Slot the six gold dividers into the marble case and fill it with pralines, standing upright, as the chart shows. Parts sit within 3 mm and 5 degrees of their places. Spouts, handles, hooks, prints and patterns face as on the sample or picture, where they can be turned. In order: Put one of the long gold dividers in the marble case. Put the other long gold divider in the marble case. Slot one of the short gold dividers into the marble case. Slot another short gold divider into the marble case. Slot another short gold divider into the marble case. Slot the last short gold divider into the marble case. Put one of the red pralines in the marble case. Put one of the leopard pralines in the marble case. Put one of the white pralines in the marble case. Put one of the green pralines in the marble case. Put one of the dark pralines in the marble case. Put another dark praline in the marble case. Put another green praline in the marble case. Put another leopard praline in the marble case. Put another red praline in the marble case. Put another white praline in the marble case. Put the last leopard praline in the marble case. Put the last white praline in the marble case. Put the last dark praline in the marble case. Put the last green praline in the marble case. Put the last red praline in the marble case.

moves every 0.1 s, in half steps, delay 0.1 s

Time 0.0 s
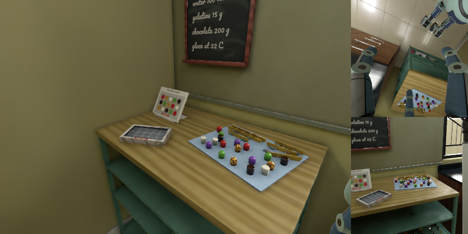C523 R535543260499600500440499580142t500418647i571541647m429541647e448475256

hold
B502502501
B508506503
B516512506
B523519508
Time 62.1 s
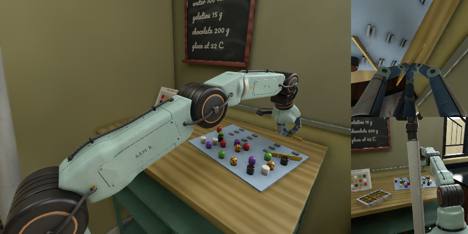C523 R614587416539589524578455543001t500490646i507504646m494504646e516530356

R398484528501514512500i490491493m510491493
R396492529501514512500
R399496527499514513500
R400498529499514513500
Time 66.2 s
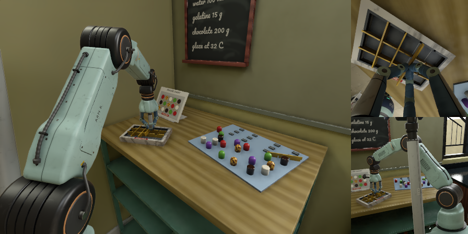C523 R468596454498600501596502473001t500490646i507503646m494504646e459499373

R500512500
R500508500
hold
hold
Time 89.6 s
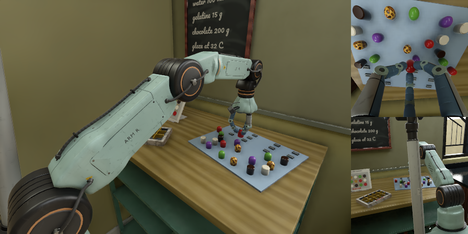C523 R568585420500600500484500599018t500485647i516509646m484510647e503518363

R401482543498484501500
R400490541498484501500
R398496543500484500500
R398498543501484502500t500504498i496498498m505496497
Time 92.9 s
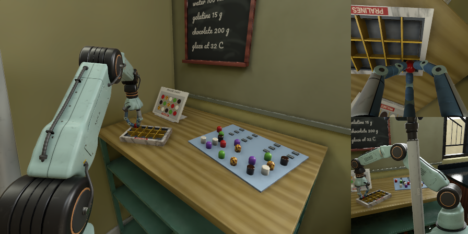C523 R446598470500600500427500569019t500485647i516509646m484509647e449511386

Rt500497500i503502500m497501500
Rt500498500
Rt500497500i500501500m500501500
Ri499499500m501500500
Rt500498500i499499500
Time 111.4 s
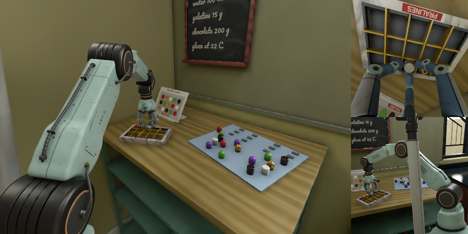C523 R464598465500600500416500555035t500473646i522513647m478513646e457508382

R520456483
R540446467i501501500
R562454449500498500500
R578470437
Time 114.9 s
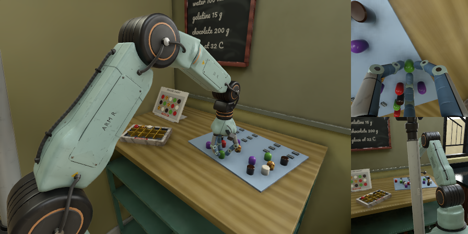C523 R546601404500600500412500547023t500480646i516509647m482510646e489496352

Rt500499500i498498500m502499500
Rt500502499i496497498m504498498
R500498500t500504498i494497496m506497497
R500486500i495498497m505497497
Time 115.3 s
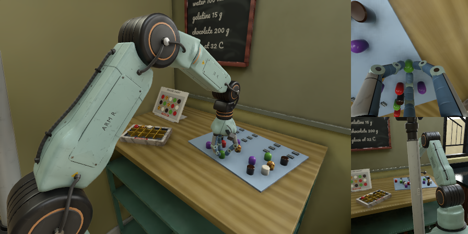C523 R546601404500600500412500547020t500480646i514508647m484509647e489496352

R498468501
R490442507
R478426518
R455434537
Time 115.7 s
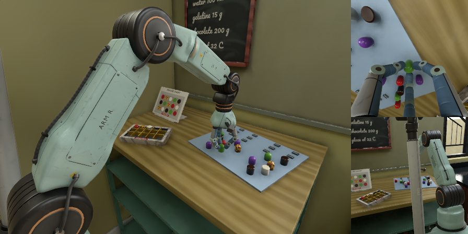C523 R545592405500600500412500547019t500481646i514508646m485509646e486494351

R433452557
R421472568
R418484568
R416492569
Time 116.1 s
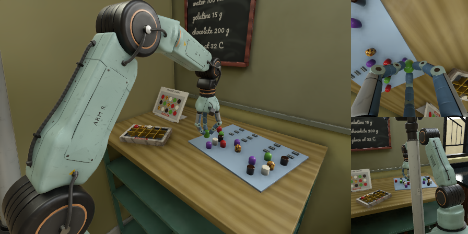C523 R529583417501600500412501547019t500481646i514508646m485509646e479491352

R415496570
R414500573
R414500573
R416500572501502502500
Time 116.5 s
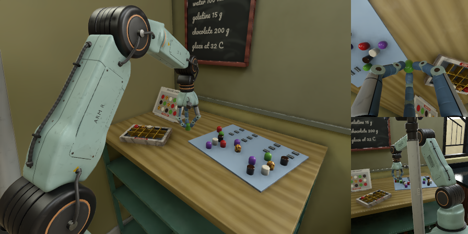C523 R508582434501600500412501547019t500481646i514508646m485509646e472492359

R416500572
R417504570501500502500
R413508571
R415514570
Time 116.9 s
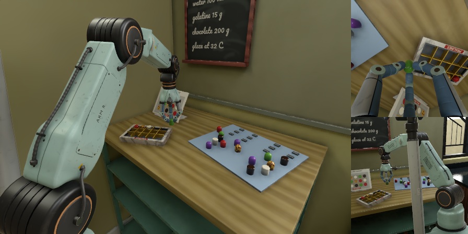C523 R492582448500600500412501548019t500481646i514508646m485509646e468495366

R421522568i496497498
R434542556
R453558541
R473558521
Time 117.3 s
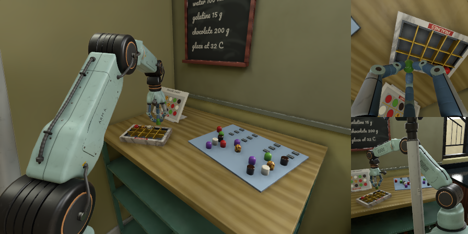C523 R475591461500600499412501548019t500481646i514508646m485509646e461505379

R493546507
R500526500
R502512499
hold
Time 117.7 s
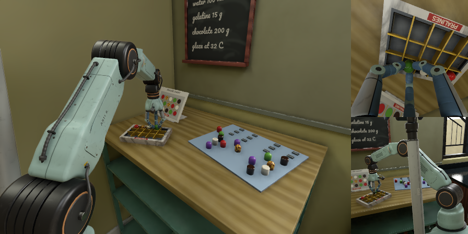C523 R474598462500600500412500548019t500481646i514508646m485509646e461507381

hold
R500500500
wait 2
R498502501t500503499i497498498m503498499
R498504501t500501500i499499500m501499500
R498504501t500499500i501501500m499501500
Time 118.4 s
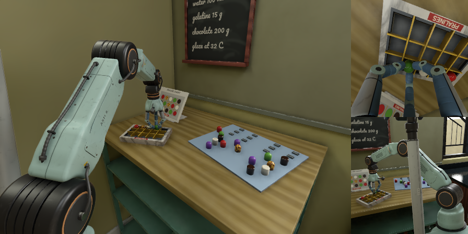C523 R473598462500600500412500548019t500481646i514508646m484509646e461507381

R500502500t500499500
hold
hold
hold
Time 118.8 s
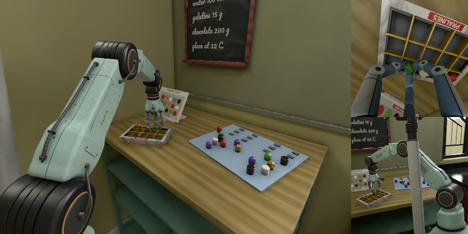C523 R473599462500600500412500548022t500480646i515509647m483510646e461507381

R500486500t500492500i509505500m493504500
R503470498
R517456483t500494500
R536448465
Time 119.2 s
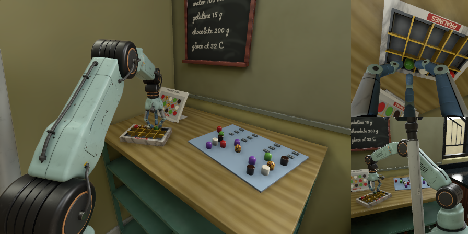C523 R474596462500600500412500548033t500474646i521512646m479512646e461506380

R557456445500502500500
R572470432
R579484427500502500500
R580490426
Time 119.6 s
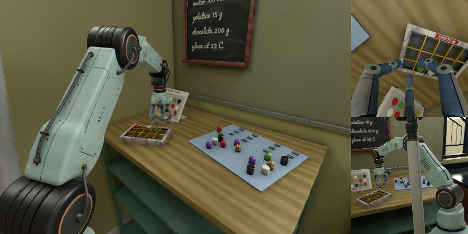C523 R485587452500600500413500549039t500472646i524514647m476514646e465498370

R577496426498502501500
R579500425497502500500
R581500424499504498500
R580500426
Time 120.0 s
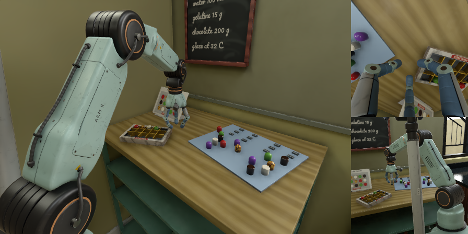C523 R505585434499600500413499550039t500472646i524514647m476514646e472491358

R581500424
R579500427499502498500
R580500426
R580500426497502500500
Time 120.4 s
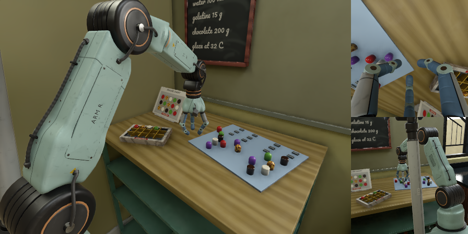C523 R521585419500600501414499552039t500472646i524514647m476514646e475489352

R577500426
R579500425500502500500
R580502426500504500500
R580504426
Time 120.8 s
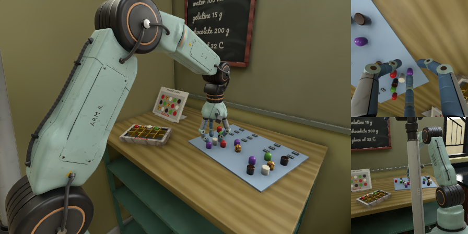C523 R539585403499600501415499553039t500472646i524514647m476514646e481489347

R580510426499502498500
R577516429499502498500
R570528433499502498500
R562538442499502498500
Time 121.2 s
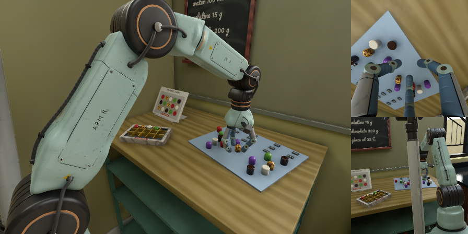C523 R556588387499600501416499554039t500472646i524514647m476514646e489492343

R541540464
R517538486
R502524496
R499514498
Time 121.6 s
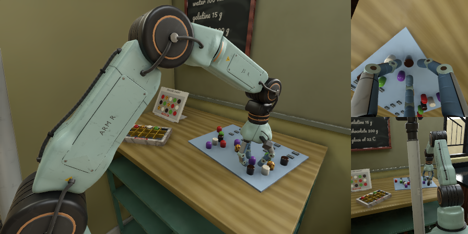C523 R566596379499600500417499555039t500472646i524514647m476514646e495496342

hold
hold
hold
hold
hold
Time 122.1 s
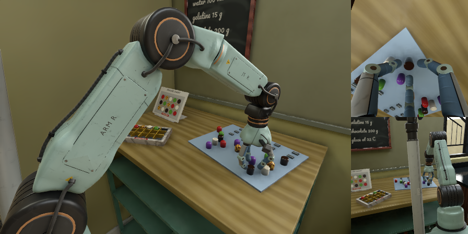C523 R565598379500600500417500555039t500472646i524514647m476514646e496496342

R501506502t500505500i496498500m504498500
R502512503
R502516503t500505500i496498500
R501514502t500505500i496497500m504498500
Rt500505500i496497500m504498500
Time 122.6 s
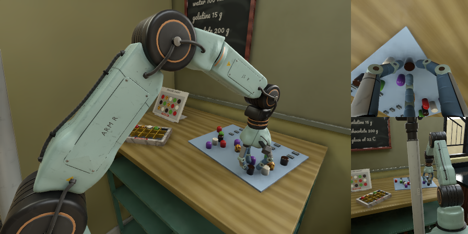C523 R566600379500600500417500555031t500477646i521512647m480512646e497497343

Rt500505500i496497500m504498500
Rt500505500i495498500m504498500
Rt500499500i500500499m504497500
Rt500503498i495497497m503498498
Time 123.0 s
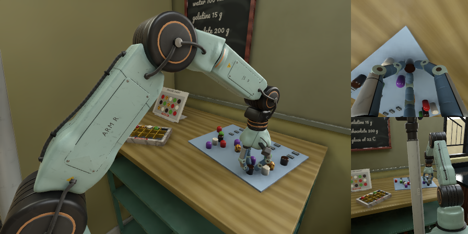C523 R566600379500600500417500555023t500481647i518510647m483510647e497497343

R500502500t500505498i493496497m505497497
Rt500504498i495497498m503499498
hold
R500492500
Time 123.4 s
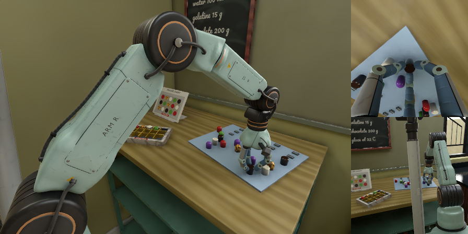C523 R566601379500600500417500555022t500482646i517510647m484510646e497498343

R500478500t500503499m503498498
R495456503
R486434512
R469430529
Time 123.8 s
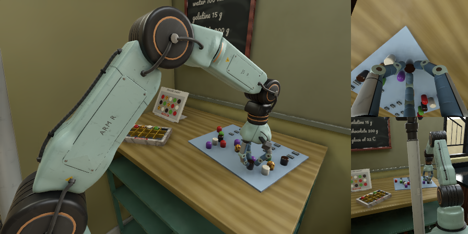C523 R565594380500600500417500555022t500482646i517510647m484510646e495496343

R448446551
R431464568
R425478577
R425490577
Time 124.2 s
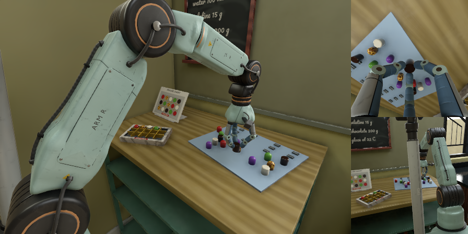C523 R553583392500600500417500555022t500482646i517510647m484510646e487491343

R424496576
R423498579
R425498577
R423500579
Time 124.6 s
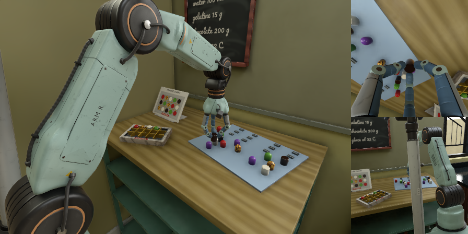C523 R536582409500600500417500555022t500482646i517510647m484510646e480489348

R424500576
R422500577
R423500579
R423500579
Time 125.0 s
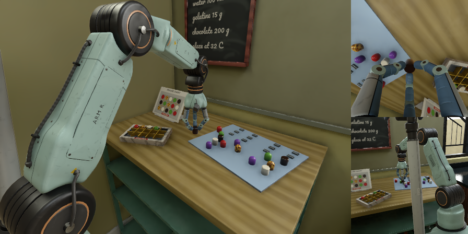C523 R519582425500600499417501555022t500482646i517510647m484510646e475490354

R423500579i497496498m503499499
R423502579
R423504579
R423510579
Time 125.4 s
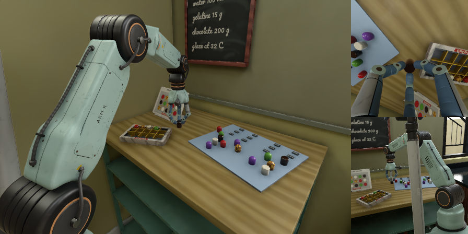C523 R500582444500600499417501555022t500481646i517509646m484510646e470496366

R425518577
R436534565
R450554550t500504498i495497498m504497499
R467560533t500505498
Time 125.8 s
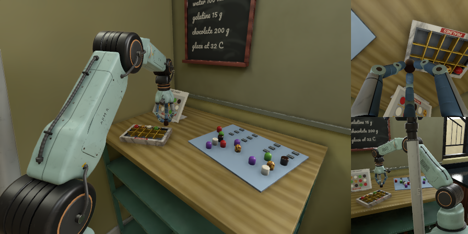C523 R486588457500600499416501555022t500481646i517509646m484510646e466502374

R486550515503500500500
R500534503i494496498m504497498
R502518499t500503499i496497499m503498499
R502508499
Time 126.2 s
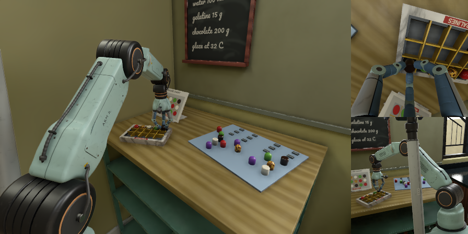C523 R483597460500600500417500555021t500482646i517509647m484510646e465507379

Ri496497498
hold
hold
R500500500
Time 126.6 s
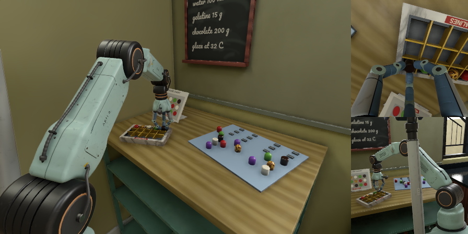C523 R483598460500600500417500555022t500481647i517509647m484510647e465507379

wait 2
R499502498t500502499i498499499m502499499
R499506498t500501500i499500500m501500500
Rt500498500i502501500m498501500
Rt500497500i502501500m497501500
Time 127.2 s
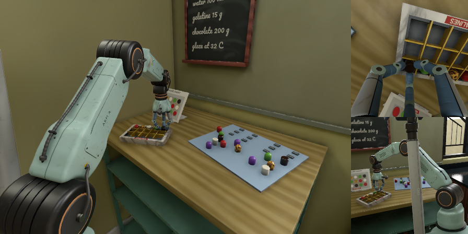C523 R483599460500600500417500555022t500481647i517510647m483510647e465507379

Rm498501500
hold
hold
R500488500t500495500i505503500m495503500
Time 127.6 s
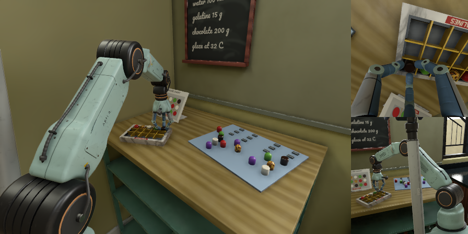C523 R483599460500600500417500555027t500478647i519511647m481511647e465507379

R503472498t500494500i506503500
R520456493500492500500
R544448486500484500500
R569458476500476500500
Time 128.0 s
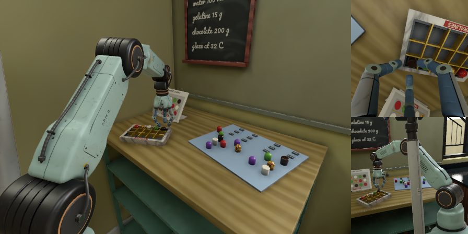C523 R486592459500600500414500552038t500473647i524513647m477513647e466505377

R589470469500468500500i500501500
R601482466500464500500
R602490465499464498500
R601496466499464498500
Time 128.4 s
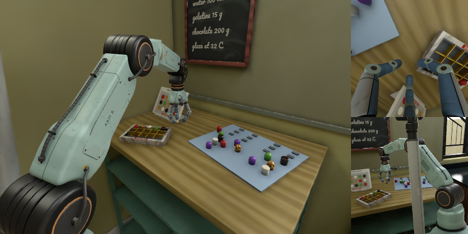C523 R506586452500600501405499530039t500472647i524514647m476514647e473504373

R598500465499464498500
R601502466499462498500
R602504465499462498500
R602510465500464500500
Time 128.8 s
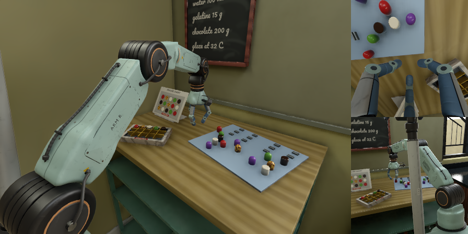C523 R528586445500600500400500502039t500472647i524514647m476514647e482508372

R596518466500466500500
R589528469499468498500
R576538476499472498500
R546540485499482498500
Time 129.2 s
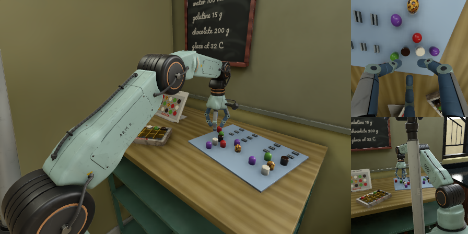C523 R548590438499600500403499477039t500472647i524514647m476514647e493516371

R521536492502492499500
R506522498502498499500
R500512500
hold
